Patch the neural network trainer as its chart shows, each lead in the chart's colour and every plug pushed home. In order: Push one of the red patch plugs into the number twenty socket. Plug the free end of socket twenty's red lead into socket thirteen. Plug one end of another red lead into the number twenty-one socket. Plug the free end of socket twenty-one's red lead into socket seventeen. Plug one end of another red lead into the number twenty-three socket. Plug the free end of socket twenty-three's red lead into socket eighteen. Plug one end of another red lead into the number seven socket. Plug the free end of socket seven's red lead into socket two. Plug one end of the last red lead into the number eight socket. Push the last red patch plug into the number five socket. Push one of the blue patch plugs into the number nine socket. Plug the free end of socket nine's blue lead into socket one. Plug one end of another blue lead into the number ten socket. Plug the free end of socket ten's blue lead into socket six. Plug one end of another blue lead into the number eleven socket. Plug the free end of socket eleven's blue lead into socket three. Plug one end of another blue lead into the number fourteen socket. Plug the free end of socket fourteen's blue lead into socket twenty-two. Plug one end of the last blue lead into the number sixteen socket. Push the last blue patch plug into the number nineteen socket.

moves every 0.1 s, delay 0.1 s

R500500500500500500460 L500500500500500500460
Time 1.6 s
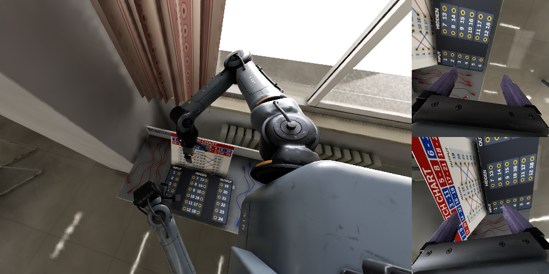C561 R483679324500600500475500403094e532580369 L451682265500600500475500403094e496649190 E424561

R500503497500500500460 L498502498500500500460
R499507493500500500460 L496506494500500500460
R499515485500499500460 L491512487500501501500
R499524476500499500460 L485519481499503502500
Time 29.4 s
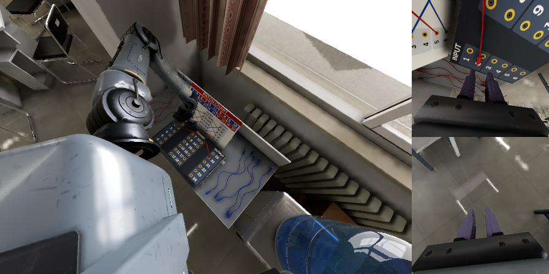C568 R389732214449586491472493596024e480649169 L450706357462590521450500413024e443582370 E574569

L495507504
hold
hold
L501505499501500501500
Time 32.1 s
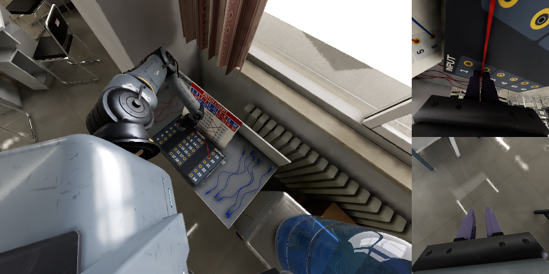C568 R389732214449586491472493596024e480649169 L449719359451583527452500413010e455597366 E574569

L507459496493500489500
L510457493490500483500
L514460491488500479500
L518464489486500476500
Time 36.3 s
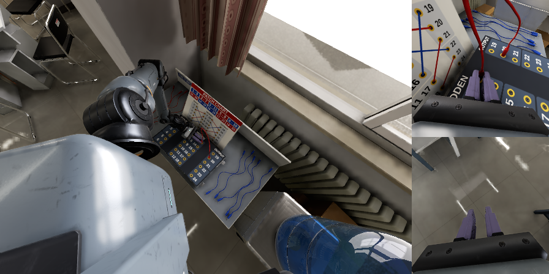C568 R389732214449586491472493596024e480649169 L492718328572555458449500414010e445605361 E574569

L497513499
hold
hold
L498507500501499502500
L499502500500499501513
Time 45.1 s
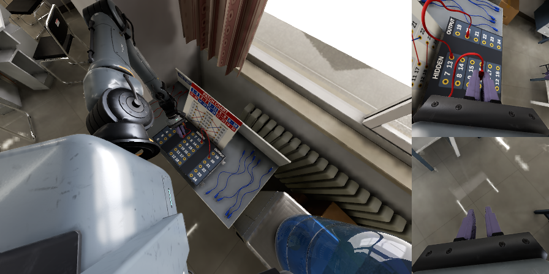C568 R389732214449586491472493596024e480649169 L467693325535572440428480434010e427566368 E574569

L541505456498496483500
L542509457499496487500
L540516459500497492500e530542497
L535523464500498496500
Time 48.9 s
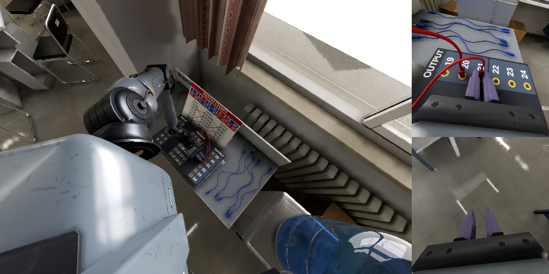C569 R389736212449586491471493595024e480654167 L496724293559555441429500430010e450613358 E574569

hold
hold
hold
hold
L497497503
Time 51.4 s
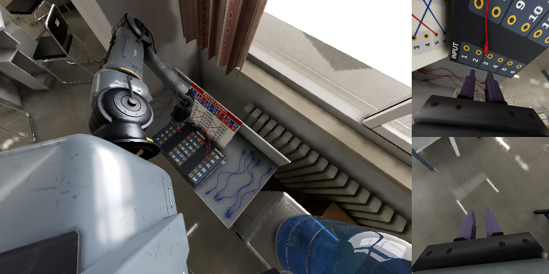C568 R389732214449586491472493596024e480649169 L449699355466592521443498418024e438576370 E574569

L492511510502501501500e505504500
L497505504e504501500
L500502501
hold
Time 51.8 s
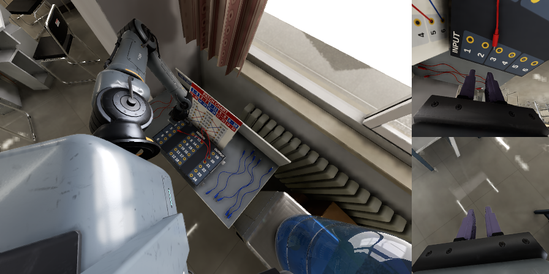C568 R389732214449586491472493596024e480649169 L445704360463589527442500419024e441578370 E574569

hold
L503502496500498500500
L506505490500495500500
L510509482500490500500
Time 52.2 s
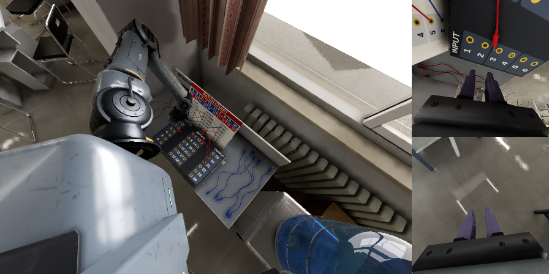C568 R389732214449586491472493596024e480649169 L445704360463589526443500418024e441579370 E574569

L513511477500485500500
L512509480500489500500
L508506487500495500500
L503503493
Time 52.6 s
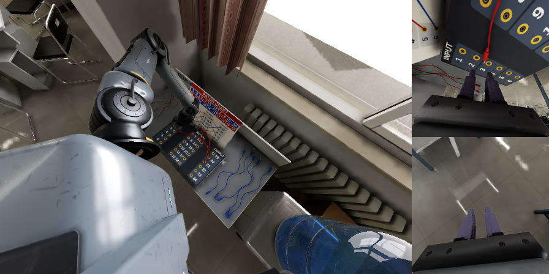C568 R389732214449586491472493596024e480649169 L450709351459589520457501410024e449586370 E574569

hold
hold
hold
L500505500500500502500
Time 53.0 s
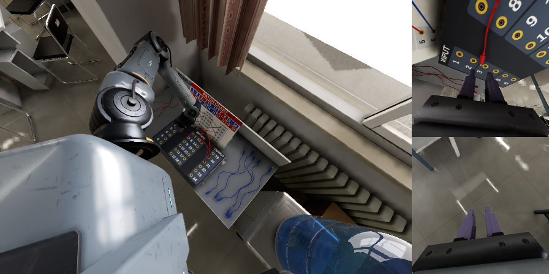C568 R389732214449586491472493596024e480649169 L450709349459589519459501409024e450587369 E574569

L501510500501500503500
L503514499502500504500
L503516498502500505500
L503517499502500505500
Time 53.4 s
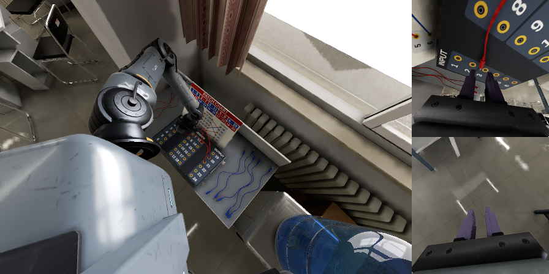C568 R389732214449586491472493596024e480649169 L451714349455587521459500409024e455592368 E574569

L502515499503500505500e522518491
L500511499
L501509500501500501500
L500506501
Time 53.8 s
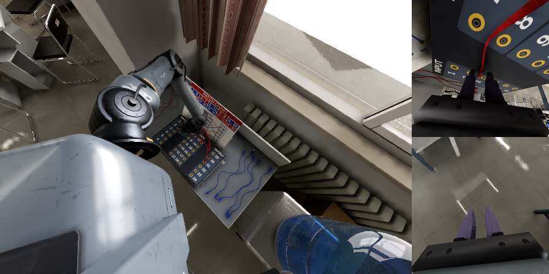C568 R389732214449586491472493596024e480649169 L452720349450583523459500409024e463599364 E574569

L501504500
hold
L500501500
L500501500500500500476
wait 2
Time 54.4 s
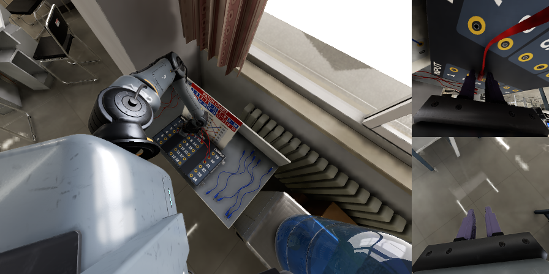C568 R389732214449586491472493596024e480649169 L452722349449583523459500409024e464601363 E574569

hold
hold
hold
hold
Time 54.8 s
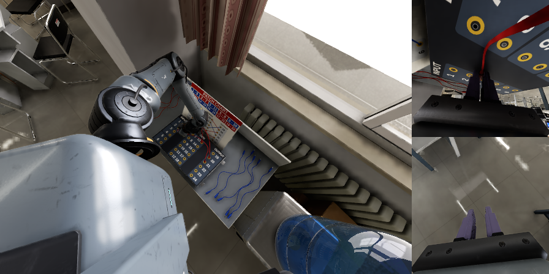C568 R389732214449586491472493596024e480649169 L452722349449583523459500409010e464601363 E574569

hold
L500495501
L501487500499500500500
L503474496495500500500
L506463492489500501500
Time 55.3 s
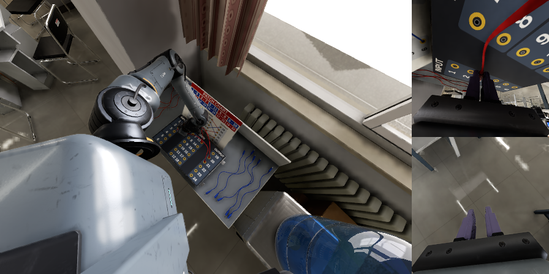C568 R389732214449586491472493596024e480649169 L452717348449583522459499409010e463599364 E574569

L508456488481499501500
L511453483473497500500
L511456480468497499500
L511459479466497498500
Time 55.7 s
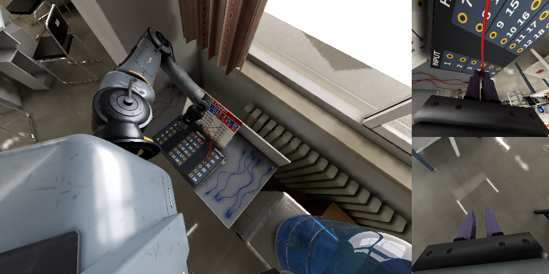C568 R389732214449586491472493596024e480649169 L456698342449586493461470413010e453585370 E574569

L512462476466497496500
L513464474467496494500
L512465470467496492500
L511466467467495489500
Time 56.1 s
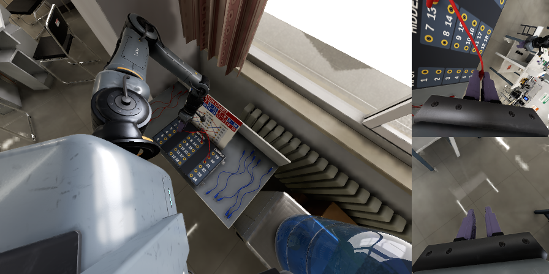C568 R389732214449586491472493596024e480649169 L461682332457575450460435436010e443575371 E574569

L509469463468494486500
L508474460471492482500
L505482459476491478500
L503489461482490474500
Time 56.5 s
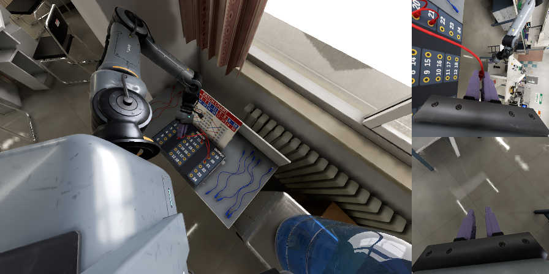C568 R389732214449586491472493596024e480649169 L465669315478553418447423464010e436571370 E574569

L501500466490490472500
L501511472497490471500
L501523481503490471500
L501532489508492472500
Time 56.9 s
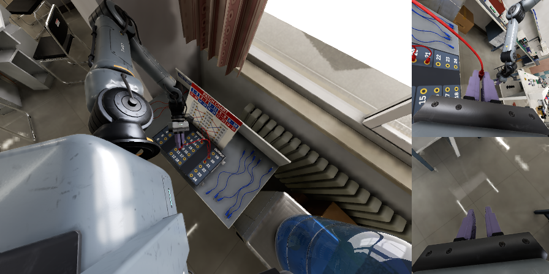C568 R389732214449586491472493596024e480649169 L466671301510545411424446464010e428566368 E574569

L498540496512494473500
L495547500515496476500
L491553502516498481500
L491556503515498486500
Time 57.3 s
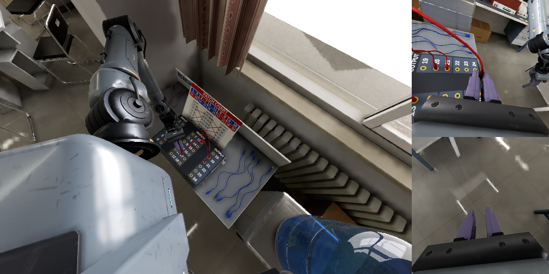C568 R389732214449586491472493596024e480649169 L465690300535551421413486452010e432574369 E574569

L495551502509499492500
L499543499e519542491
L501531499
L501519499
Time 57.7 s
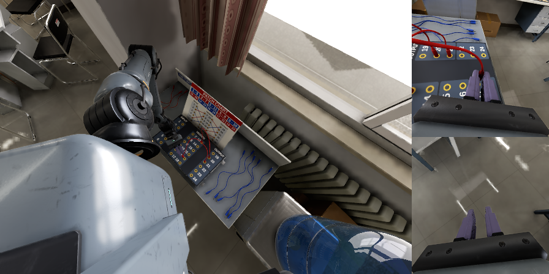C568 R389732214449586491472493596024e480649169 L463710300541555427413500451010e440593366 E574569

L499509500
L500502500501500500500
hold
hold
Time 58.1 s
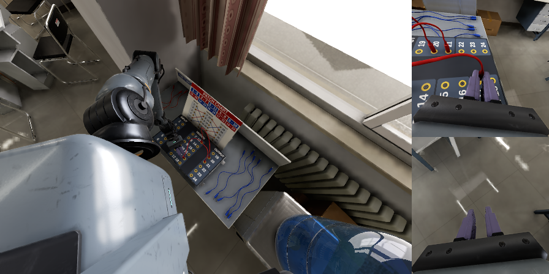C569 R389736212449586491471493595024e480654167 L463718298541556428413500450010e441603363 E574569

L500500500
L500501500
L500503500
L500504500
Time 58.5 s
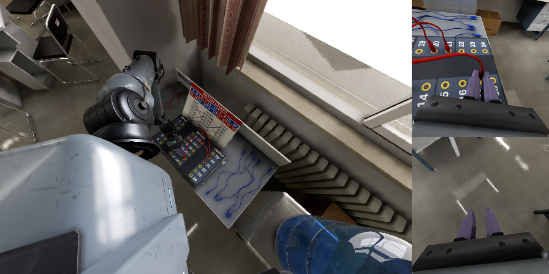C569 R389736212449586491471493595024e480654167 L463718298541556428413500450010e441603363 E574569

L500504500
L500504500
L500504500
L500504500
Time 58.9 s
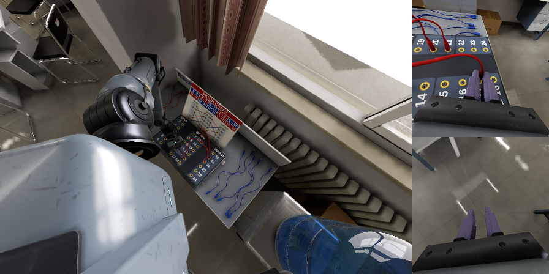C569 R389736212449586491471493595024e480654167 L463720298541556428413500450010e442604362 E574569

L500504500
L500503500
hold
hold
L500507500
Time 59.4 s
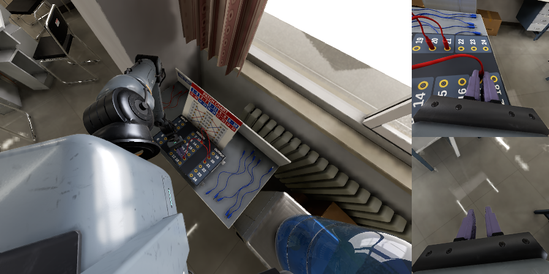C569 R389736212449586491471493595024e480654167 L463721298541556428413500450010e442606361 E574569

L500512500502500501500
L500513500504500502500
L499514501505499503500
L499514501
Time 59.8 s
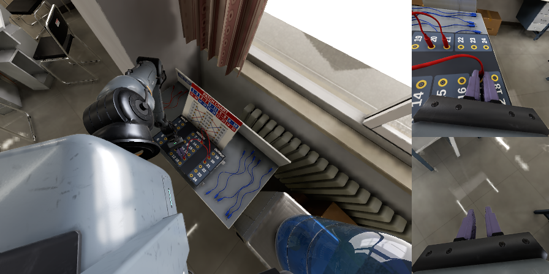C568 R389732214449586491472493596024e480649169 L463719300541556428413500451010e443603362 E574569

L499512501504500502500
hold
hold
L500506500502500501500
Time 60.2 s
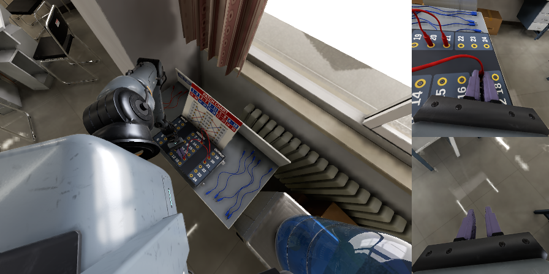C568 R389732214449586491472493596024e480649169 L463720300541556428413500450010e443604362 E574569

L500501500501500500513
L500500500500500500500
hold
hold
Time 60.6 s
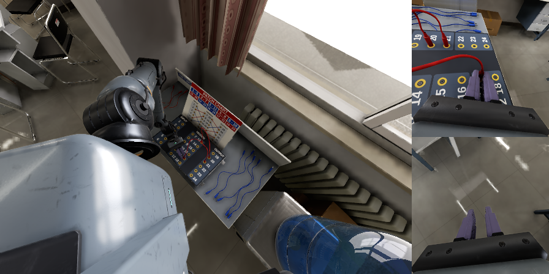C569 R389736212449586491471493595024e480654167 L463724298542555428413500450013e442608360 E574569

hold
hold
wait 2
L498496504501500500500
L495492510503500501500
